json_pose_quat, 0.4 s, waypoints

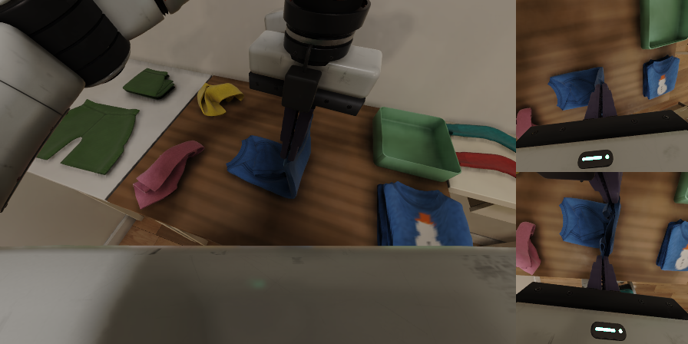R 336 -57 176, 0 0 -100, -40 -92 0, 3. L 459 -107 176, -16 -20 -97, -37 -90 24, 4. Base. Head 0 58. Camera 138 0 423, 53 0 -85, 0 -100 0
{"right": {"position": [0.336, -0.057, 0.176], "rotation": [0.000, 0.979, -0.202, -0.001], "gripper": 0.003}, "left": {"position": [0.459, -0.107, 0.176], "rotation": [0.113, 0.972, -0.199, -0.058], "gripper": 0.004}, "base": [0.000, 0.000, 0.000], "head": [0.002, 1.018]}

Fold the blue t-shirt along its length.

{"right": {"position": [0.333, -0.068, 0.176], "rotation": [0.002, 0.975, -0.221, 0.001], "gripper": 0.000}, "left": {"position": [0.455, -0.123, 0.176], "rotation": [0.113, 0.968, -0.215, -0.061], "gripper": 0.000}, "base": [0.000, 0.000, 0.025]}
